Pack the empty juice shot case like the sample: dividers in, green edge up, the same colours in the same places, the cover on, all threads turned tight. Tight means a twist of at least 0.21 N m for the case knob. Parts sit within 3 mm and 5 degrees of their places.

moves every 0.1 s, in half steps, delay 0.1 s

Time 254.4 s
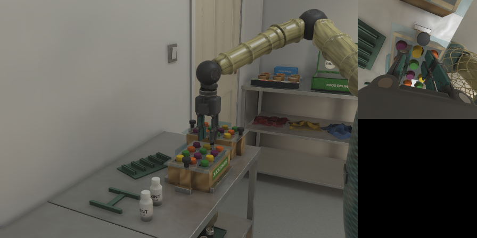C518 R524612550500600499589500454032e628517599

hold
hold
hold
R500504500
R500508500
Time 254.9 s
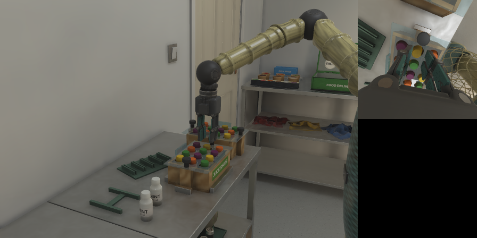C518 R524612550499600499589500454032e628517599

R497510499501502502500
R497510499
R500512500
R500512500
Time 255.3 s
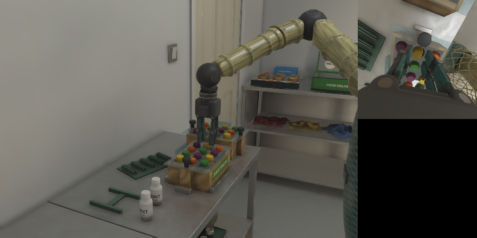C518 R524615551499600500589501454032e627518599

R499510498
R499510498
R501510497
R502510499
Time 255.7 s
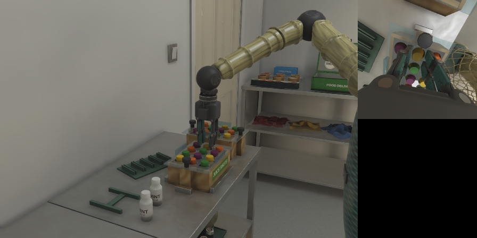C518 R524617550499600500589501454032e626518599

R500510500
R499510498e495508503
R499506498e496506502
Re497502499
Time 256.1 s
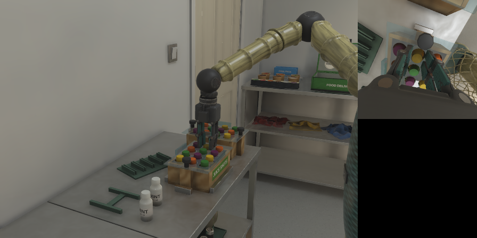C518 R524619550499600500589501454032e625519600

hold
hold
R500498500500500500488
hold
hold
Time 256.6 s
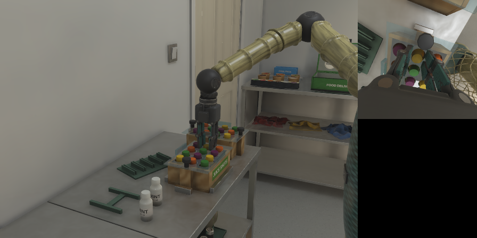C518 R524619551499600500589501454023e625519600

R501500497
hold
R501496497502500499497
R500494500502500499497
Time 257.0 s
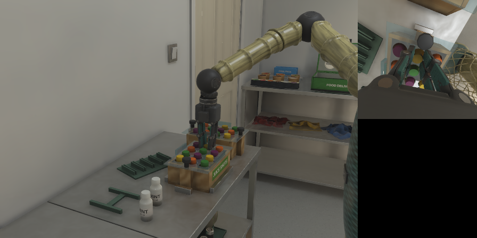C518 R524619550499600500589501454022e625519599

R501496502500500500497
R505498504500500500497
R504502503500500500497
R502504499500500500509
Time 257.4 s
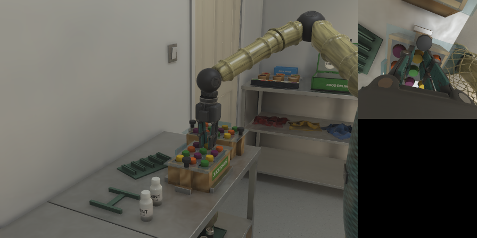C518 R525619551499600500589501454022e626519600

hold
hold
hold
hold
hold
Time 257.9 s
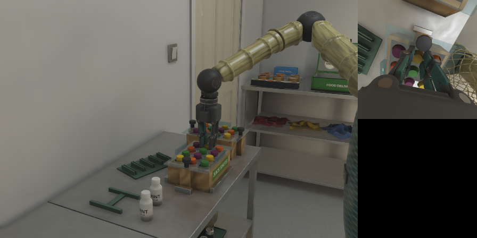C518 R525619551499600500589501454024e626519600

hold
hold
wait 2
R500474500e510498502
R500444500500500500540e520490499
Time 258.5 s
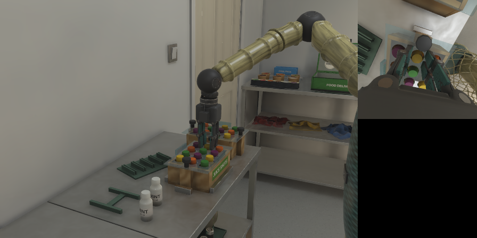C518 R525619551499600500589501454032e627519600

R499414498500500500540e524478494
R501400497500500500540e525472491
R501412497500500500540e520474492
R501436497500500500538e514480493
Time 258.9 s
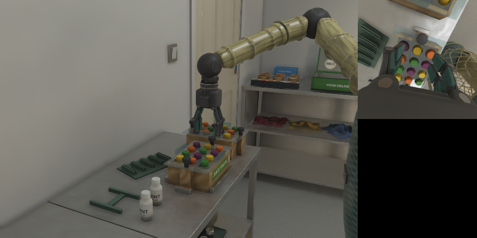C518 R525600551499600500589501454079e632514598

R499468498e504488495
Re499496498
hold
hold
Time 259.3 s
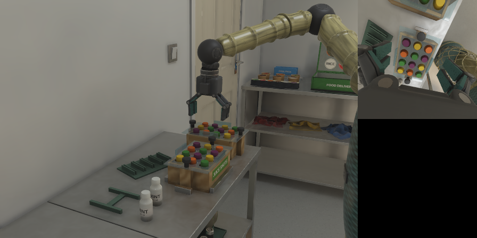C518 R525594551499600500589501454112e633513598

hold
hold
hold
hold
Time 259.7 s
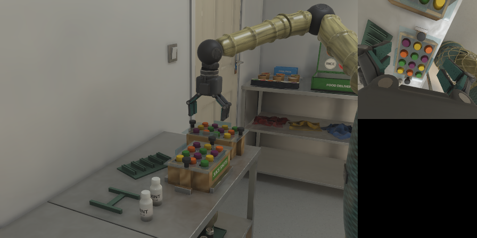C518 R525594551499600500589501454112e633513598

hold
hold
hold
hold
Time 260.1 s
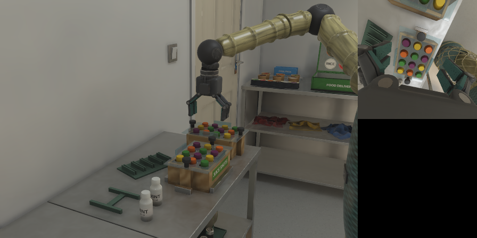C518 R525594551499600500589501454112e633513598

done
